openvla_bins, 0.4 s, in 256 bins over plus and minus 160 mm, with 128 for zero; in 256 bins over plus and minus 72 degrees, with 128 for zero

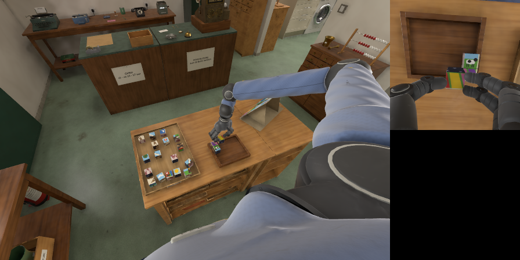R 172 52 1068, 0 63 77, -93 29 -24, 32, tips 0 -27 159, 15 27 160, -15 27 160. Base. Head -28 50. Camera 958, 0 -64 -77

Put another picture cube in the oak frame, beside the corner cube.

129 141 145 129 128 129 29 128 128 128 128 128 128 128 128 128 128 128 128 128 128
